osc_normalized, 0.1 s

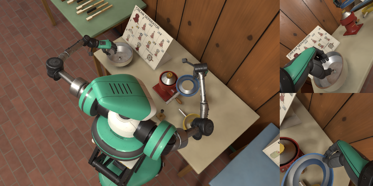R 575 -156 250, -19 0 -98, 98 2 -19, 0, tips 16 40 124, 18 54 125, 5 53 125, -11 45 119, -28 51 110. L 478 450 149, 22 -23 -95, -65 69 -32, 28, tips 15 -26 124, 21 -68 125, 4 -69 125, -13 -69 122, -27 -71 109. Base. Camera -248 -277 1502, 38 25 -89, 56 -83 1

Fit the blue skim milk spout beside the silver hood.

[0.000, 0.066, 0.027, -0.011, -0.005, -0.115, 1.00, 0.000, 0.000, 0.000, 0.000, 0.000, 0.000, 0.000, 0.000, 0.000, 0.000, 0.000, 0.000, 0.000, 0.000, 0.000, -0.008, 0.091, -0.023, -0.022, -0.019, 0.000, 0.42, 0.000, 0.000, 0.000, 0.000, 0.000, 0.000, 0.000, 0.000, 0.000, 0.000, 0.000, 0.000, 0.000, 0.000, 0.000, 0.000, 0.000, 0.000]
